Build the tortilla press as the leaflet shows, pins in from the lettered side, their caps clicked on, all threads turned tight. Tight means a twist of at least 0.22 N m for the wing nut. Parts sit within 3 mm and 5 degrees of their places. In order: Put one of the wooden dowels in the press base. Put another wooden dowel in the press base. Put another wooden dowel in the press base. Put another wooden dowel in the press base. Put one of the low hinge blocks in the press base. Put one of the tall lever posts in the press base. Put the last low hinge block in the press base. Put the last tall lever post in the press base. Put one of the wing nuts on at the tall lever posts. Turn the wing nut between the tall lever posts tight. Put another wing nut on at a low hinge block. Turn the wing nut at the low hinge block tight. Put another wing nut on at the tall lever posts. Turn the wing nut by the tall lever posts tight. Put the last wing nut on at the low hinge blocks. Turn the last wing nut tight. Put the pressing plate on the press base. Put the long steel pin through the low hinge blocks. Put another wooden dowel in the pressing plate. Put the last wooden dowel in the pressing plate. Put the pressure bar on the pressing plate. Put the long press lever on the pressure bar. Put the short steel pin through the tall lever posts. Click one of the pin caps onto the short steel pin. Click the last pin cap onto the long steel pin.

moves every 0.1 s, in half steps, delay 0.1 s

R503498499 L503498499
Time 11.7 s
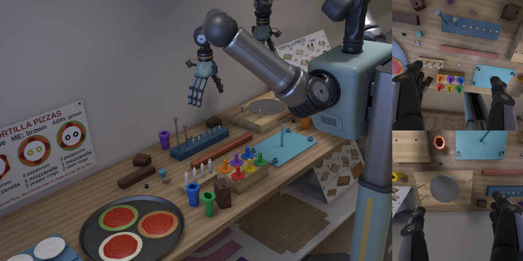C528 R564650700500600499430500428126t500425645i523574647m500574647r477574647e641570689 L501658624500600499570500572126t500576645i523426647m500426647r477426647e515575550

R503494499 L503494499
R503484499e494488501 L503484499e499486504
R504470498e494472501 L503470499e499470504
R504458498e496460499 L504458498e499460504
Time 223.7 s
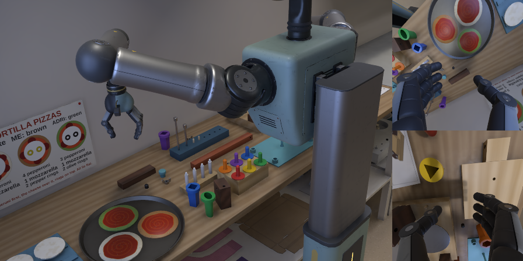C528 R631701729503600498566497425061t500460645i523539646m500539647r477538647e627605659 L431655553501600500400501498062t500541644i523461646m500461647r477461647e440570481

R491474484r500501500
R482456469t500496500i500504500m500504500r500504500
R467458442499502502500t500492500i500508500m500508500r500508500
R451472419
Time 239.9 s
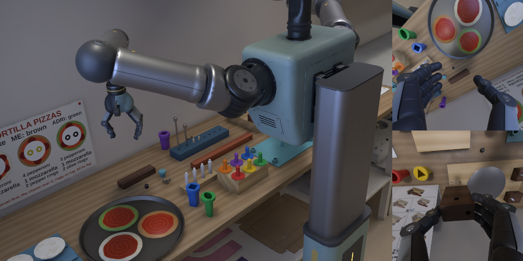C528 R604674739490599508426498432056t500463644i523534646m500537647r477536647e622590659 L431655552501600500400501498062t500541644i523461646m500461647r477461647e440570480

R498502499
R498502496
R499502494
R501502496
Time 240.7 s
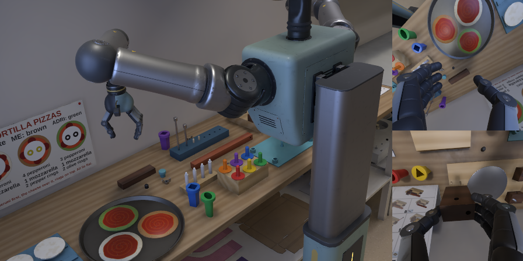C528 R604676739490599508426498432056t500463644i523534646m500537647r477536647e621592659 L431655552501600500400501498062t500541644i523461646m500461647r477461647e440570480

hold
R500490493
R502486494
R502486494
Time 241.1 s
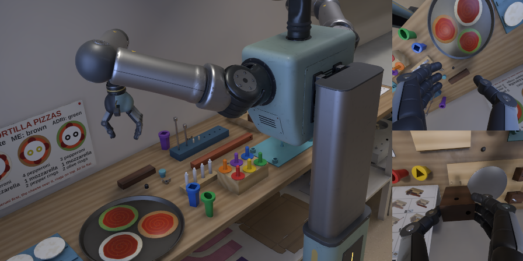C528 R604675739490599508426498432056t500463644i523534646m500537647r477536647e621591659 L431655552501600500400501498062t500541644i523461646m500461647r477461647e440570480

R502488494
R502490494
hold
hold
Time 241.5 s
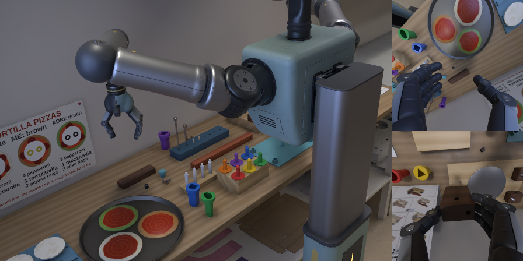C528 R604674739490599508426498432056t500463644i523534646m500537647r477536647e622591659 L431655552501600500400501498062t500541644i523461646m500461647r477461647e440570480

hold
hold
hold
R499496494
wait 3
R499498497
R499500497500498500500
R499502497
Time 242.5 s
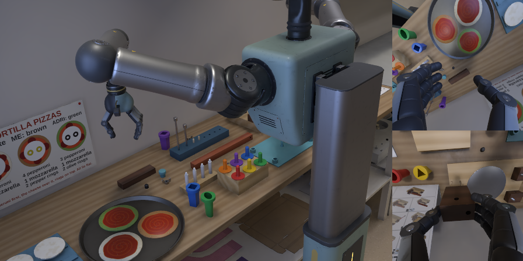C528 R604674739490599507427497432056t500463644i523534646m500537647r477536647e621591659 L431655552501600500400501498062t500541644i523461646m500461647r477461647e440570480

R499502497
R498502496
R499502494
R501502496t500527493i500487498
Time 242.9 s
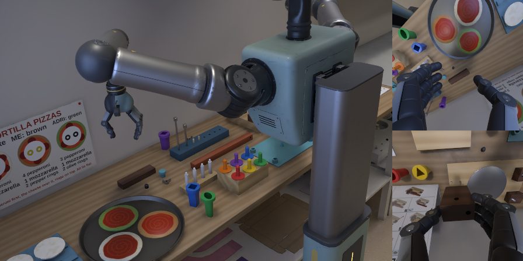C528 R604676739490599507427498432056t500463644i523534646m500537647r477536647e620592660 L431655552501600500400501498062t500541644i523461646m500461647r477461647e440570480

R501502496
R501500496
hold
hold
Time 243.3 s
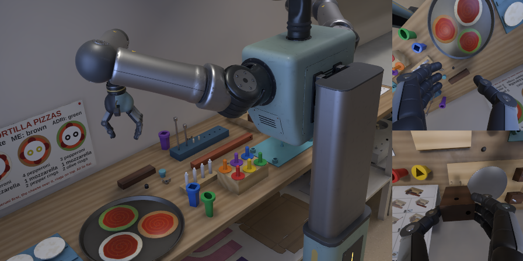C528 R604676739490599507427498432056t500463644i523534646m500537647r477536647e620592660 L431655552501600500400501498062t500541644i523461646m500461647r477461647e440570480

hold
R503502495499500504500
R506508494500500507500
R507510493501500506500
R506508494501500503500
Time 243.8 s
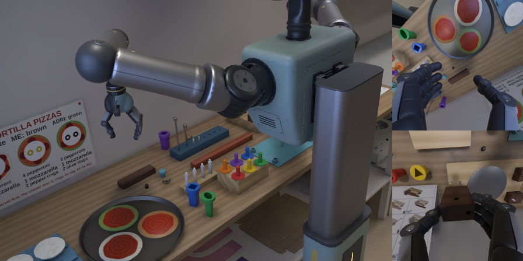C528 R605678739487599507427495432056t500463644i523534646m500537647r477536647e622593659 L431655552501600500400501498062t500541644i523461646m500461647r477461647e440570480

R503508495501500503500
R499508494
R499504494499500497500
R496500495501500496500
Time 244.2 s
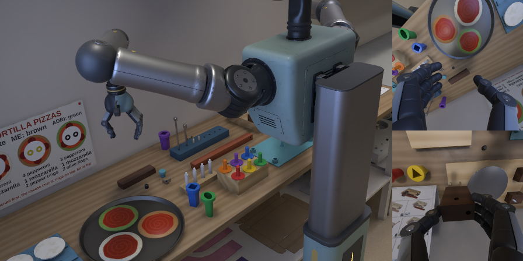C528 R605680739486599507427495432056t500463644i523534646m500537647r477536647e622594659 L431655552501600500400501498062t500541644i523461646m500461647r477461647e440570480

R493500496499500494500
R493498496499500494500
R496496495501500496500
R499496494
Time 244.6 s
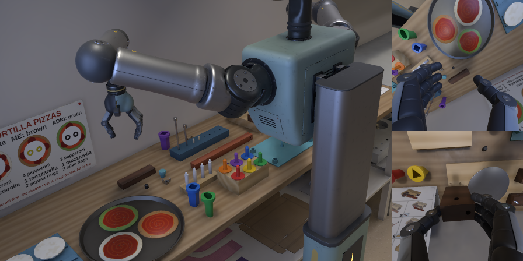C528 R604681739490599507427497432056t500463644i523534646m500537647r477536647e620595660 L431655553501600500400501498062t500541644i523461646m500461647r477461647e440570480

hold
hold
R501516496
R499538494
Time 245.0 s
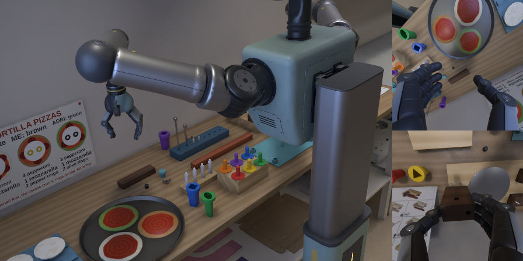C528 R604681739490599507427497432056t500463644i523534646m500537647r477536647e620595660 L431655552501600500400501498062t500541644i523461646m500461647r477461647e440570480

R499546494
R499546497
R501546496
R501542496
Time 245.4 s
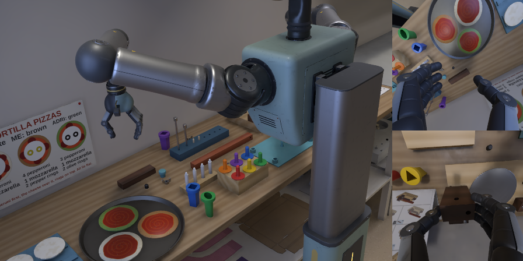C528 R604692739490599507427497432056t500463644i523534646m500537647r477536647e618601660 L431655553501600500400501498062t500541644i523461646m500461647r477461647e440570480

R499530494
R499516494
R501508496
R501508496
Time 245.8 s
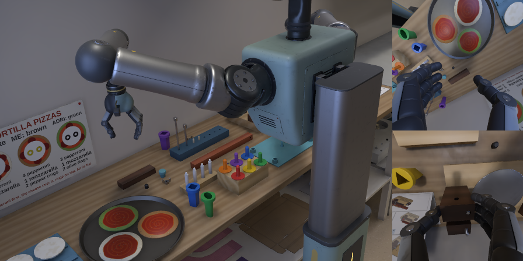C528 R604699739490599507427497432056t500463644i523534646m500537647r477536647e617605660 L431655552501600500400501498062t500541644i523461646m500461647r477461647e440570480

hold
hold
hold
hold
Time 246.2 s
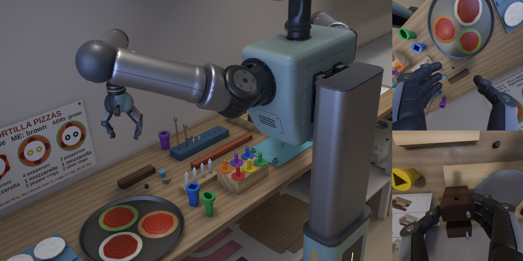C528 R604700739490599507427497432056t500463644i523534646m500537647r477536647e617606660 L431655552501600500400501498062t500541644i523461646m500461647r477461647e440570480

R500500493
R500504493
R501506496
R501506496
hold
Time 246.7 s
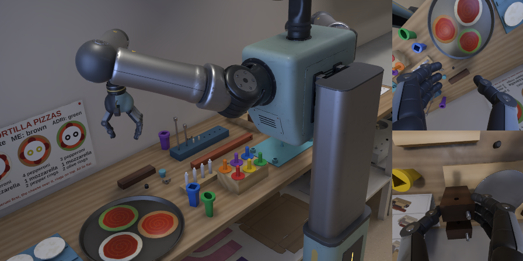C528 R604701739490599507427497432056t500463644i523534646m500537647r477536647e616607660 L431655552501600500400501498062t500541644i523461646m500461647r477461647e440570480

hold
hold
R501498496t500521496i500490499m500487498r500487498
Rt500507499i500497499m500495499r500496499
Rt500499500i500501500m500501500r500501500
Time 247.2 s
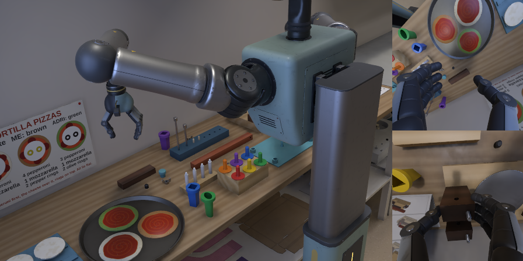C528 R604702739490599507427497432056t500463644i523534646m500537647r477536647e616607660 L431655552501600500400501498062t500541644i523461646m500461647r477461647e440570480

hold
Rm500501500r500501500
Rt500499500i500501500m500501500r500501500
Rt500498500i500503500m500503500r500503500
Rt500493500i500509500m500506500r500506500
Rt500492500i500511500m500507500r500507500
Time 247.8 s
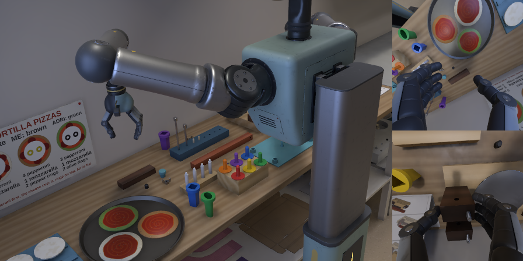C528 R604702739490599507427497432064t500459645i523539646m500541647r477541647e616607660 L431655552501600500400501498062t500541644i523461646m500461647r477461647e440570480

Rt500494500i500507500m500504500r500505500
Rt500497500r500502500
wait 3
Lt500502501i500496501m500498500r500496501
Lt500510503i500483501m500490502r500485501
Lt500521503i500459496m500477502r500459496
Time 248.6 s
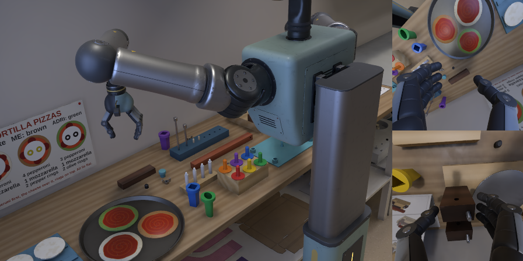C528 R604702739490599507427497432074t500453645i523545646m500545647r477545647e616607660 L431655552501600500400501498064t500542645i523459647m500460647r477459647e440570480

Lt500529500i500449488m500470500r500449488
Lt500526498i500460486m500475498r500459485
Lt500518497i500480489r500476487
Lt500508498i500487490r500486490
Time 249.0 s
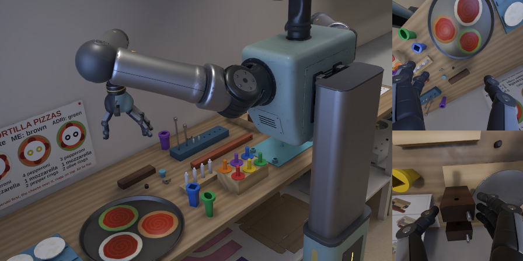C528 R604702739490599507427497432074t500453645i523545646m500545647r477545647e616607660 L431655552501600500400501498124t500570646i523407637m500429648r477408637e440570480

Lt500503499
hold
R499488494
R499474494
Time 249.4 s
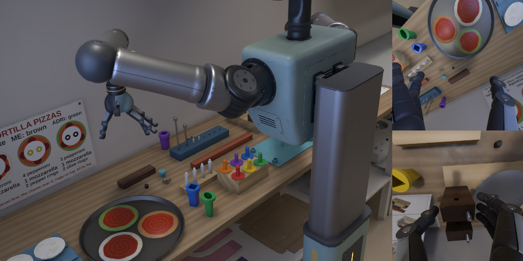C528 R604702739490599507427497432074t500453645i523545646m500545647r477545647e617606660 L431655552501600500400501498126t500575645i523398629m500426647r477398630e440570480

R502458494
R502444494
R502442494
R501450496
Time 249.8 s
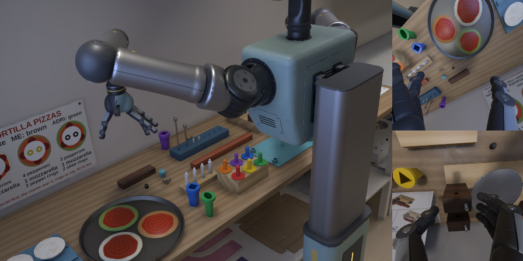C528 R604692739489599507427497432074t500453645i523545646m500545647r477545647e619600660 L431655552501600500400501498126t500576645i523397629m500426647r477398630e440570480

R501468496
R499484494
hold
hold
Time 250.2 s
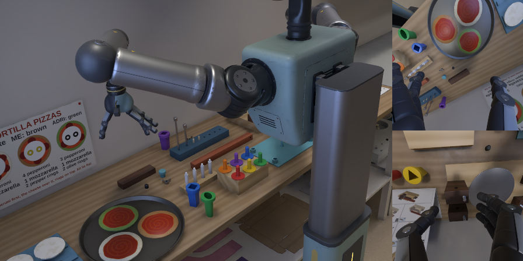C528 R604686739490599507427497432074t500453645i523545646m500545647r477545647e620598660 L431655552501600500400501498126t500576645i523397629m500426647r477398630e440570480

hold
B500498500
B499492500
B498483500
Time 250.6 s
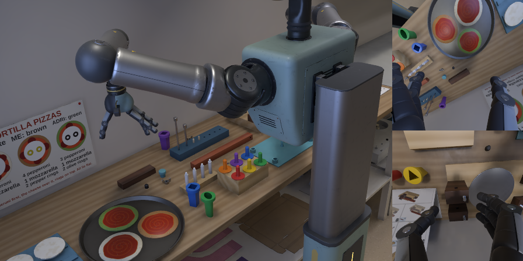C528 R605686740490599507427498432074t500453645i523545646m500545647r477545647e621598661 L432656553501600500400501498126t500576645i523397629m500426647r477398630e441570481

B497473500
B497464500
B496457499
B495451499
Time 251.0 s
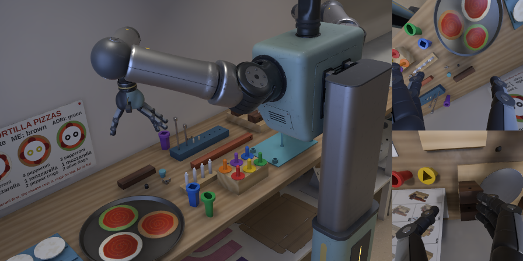C528 R617686748490599507427497432074t500453645i523545646m500545647r477545647e633598669 L443655562501600500400501498126t500576645i523397629m500426647r477398630e452570490

B494445500
B494441500
B493437500
B493436500
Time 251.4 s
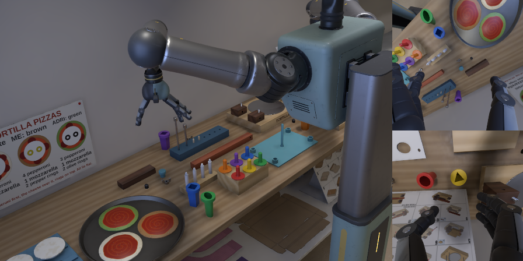C528 R641686765490599507427497432074t500453645i523545646m500545647r477545647e654598684 L467655579501600500400501498126t500576645i523397629m500426647r477398630e473570505

B493435500
B494435499
B494438499
B494440500
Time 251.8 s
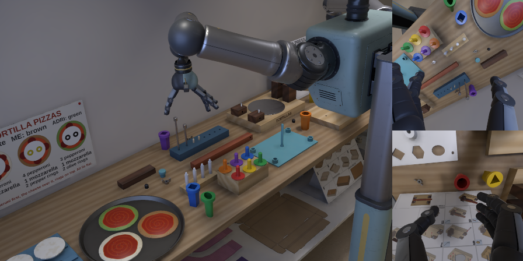C528 R662687780490599507427497432074t500453645i523545646m500545647r477545647e677598701 L488655594501600500400501498126t500576645i523397629m500426647r477398630e496570522

B494445500
B495451500
B496457500
R497496493 B496465500
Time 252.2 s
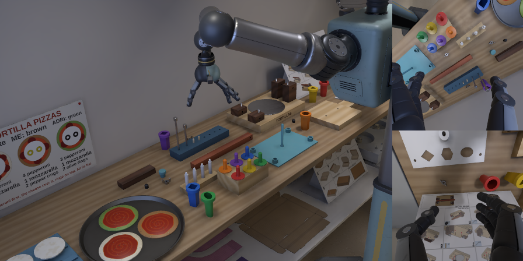C528 R680687793489599507427497432074t500453645i523545646m500545647r477545647e695598714 L506655607501600500400501498126t500576645i523397629m500426647r477398630e514570534

B497473499
B498482500
B499491500
hold
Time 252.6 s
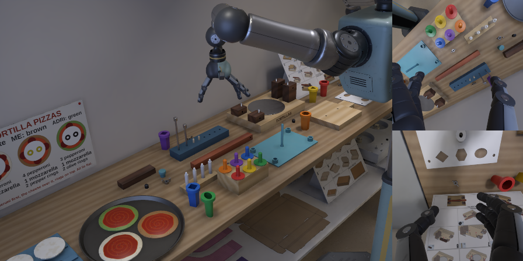C528 R687687798489599507427497432074t500453645i523545646m500545647r477545647e702598719 L513655612501600500400501498126t500576645i523397629m500426647r477398630e521570539

hold
hold
hold
hold
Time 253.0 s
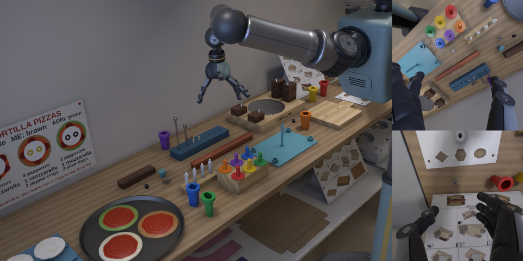C528 R686686797490599507427497432074t500453645i523545646m500545647r477545647e701598718 L512655611501600500400501498126t500576645i523397629m500426647r477398630e521570539

hold
hold
hold
hold
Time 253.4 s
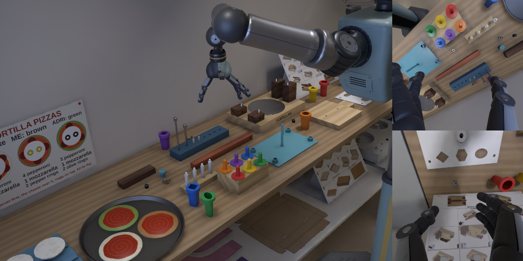C528 R687687797490599507427497432074t500453645i523545646m500545647r477545647e702598718 L513655612501600500400501498126t500576645i523397629m500426647r477398630e521570539

R494478484500498500500 L486498488500496500500t500498500m500502500
R486460471500496500500 L469500481500488500500t500494500m500506500
R474454446499488497500 L453520473501468498500t500491500m500509500
R459458424498478496500 L445544467501448498500t500490500m500510500
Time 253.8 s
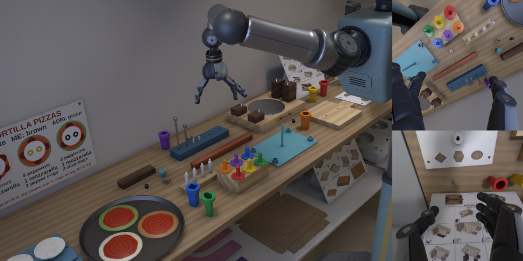C528 R683681792490599506430498429074t500453645i523545646m500545647r477545647e710593716 L507657609502600500401502486120t500570645i523397629m500432647r477398630e521572537

R452460414498474496500 L438558463501438498500t500490500m500510500
R449464415496474495500 L439562466501438498500t500491500m500510500
R449468415496476495500 L440562467501438498500m500510499e493528496
R449468415498474496500 L441562470503436499500t500494499m500510499
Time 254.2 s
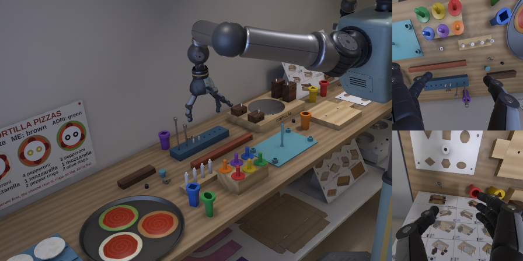C528 R672673774493600504444499417074t500453645i523545646m500545647r477545647e720589713 L494670602503600501418504443097t500560646i523397629m500445647r477398630e519580535

R451468416498474496500e507476493 L442560468502436501500t500494499m500510499
R452468414498476496500e495468497 L445560467502438501500t500493499m500511500
R452468414498476496500e491464496 L443562466503438499500t500492500m500511501e490546500
R452470414498474496500e484466499 L443562466503438499500t500491500m500512500
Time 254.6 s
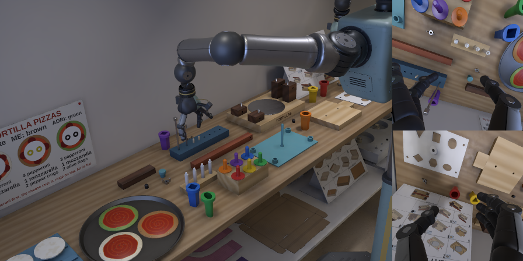C528 R661666756495600502461500408074t500453645i523545646m500545647r477545647e723583711 L481684596503600504454505411078t500553645i523397629m500458647r477398630e517588534

R449470415498474496500e477462499 L445562467503438499500t500491500m500512500e493546507
R451470416498476496500e469456499 L445560470503438502500t500491500m500512500
R454470418499476494500e468460500 L446562469502438501500t500491500m500512500
R456470422499478494500e465456498 L447560471502438501500t500491500m500512500
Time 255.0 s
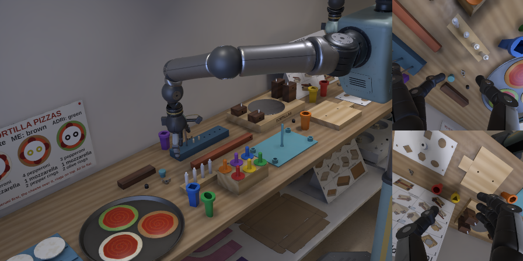C528 R650659737499600501480501402074t500453645i523545646m500545647r477545647e718575710 L468698589501600506500506400054t500543645i523397629m500472647r477398630e516596536

R464474435498488499500e469462496 L449562472503440502500t500490500m500510500
R474476453 L447564471503440502500t500489500m500505500
R488486475 L451564472503446502500t500488500m500504500
R498494492 L456564475501456503500t500488500m500502500
